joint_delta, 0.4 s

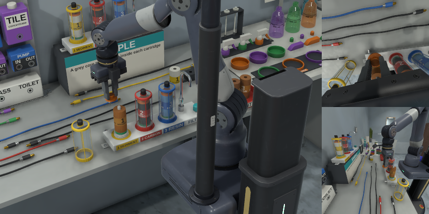R joints -31 24 93 0 63 -156, 406 211 953, -1 0 -100, 12 -99 0, 22. Torso joints 461. Base. Camera -965 821 1949, 70 -41 -58, -52 -86 -2

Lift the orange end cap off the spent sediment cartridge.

R519620515500358502478 B500500500
